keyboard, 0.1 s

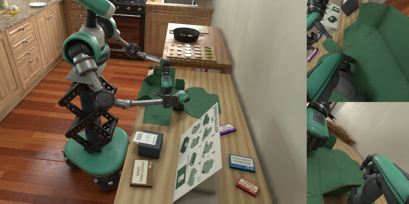R 226 858 1243, 34 85 41, 53 -53 66, 32, tips 19 15 108, 15 80 110, 6 44 74, -10 40 66, -21 39 59. L 117 923 1413, 1 100 0, -9 0 100, 72, tips 15 13 123, 16 -106 124, 6 -43 74, -10 -40 66, -21 -39 59. Base. Camera 935, 3 57 82, 100 -5 0

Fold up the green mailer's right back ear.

R> w1 x1 L> x14 index 0 1 0
